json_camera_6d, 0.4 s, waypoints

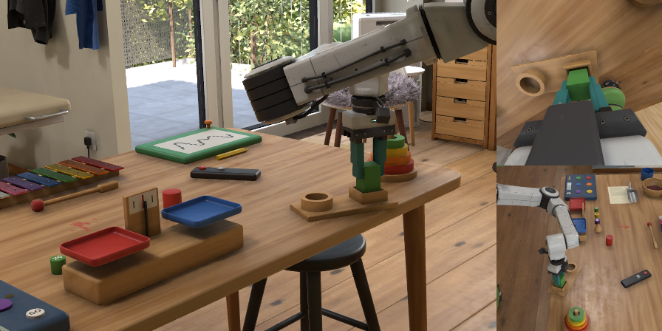R 242 9 1669, 4 96 27, 94 -13 33, 37. Camera 549, -4 -96 -27
{"arm": {"position": [0.242, 0.009, 1.669], "rotation": [-0.352, -0.243, 0.904, 0.935, -0.129, 0.330], "gripper": 0.037}}

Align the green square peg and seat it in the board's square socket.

{"arm": {"position": [0.242, 0.026, 1.674], "rotation": [-0.353, -0.244, 0.903, 0.935, -0.128, 0.331], "gripper": 0.027}}
